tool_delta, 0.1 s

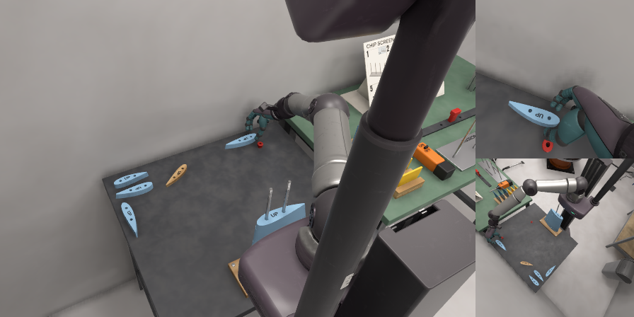R 104 997 1141, -31 94 -15, -44 0 90, 43, tips 15 18 125, 24 76 125, 6 76 125, -10 40 66, -21 39 60. Base. Camera 1041, 3 71 71, 100 -4 0

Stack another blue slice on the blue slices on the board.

R495504520499499501487t501508499i500497500m500498500r500500499l500501499
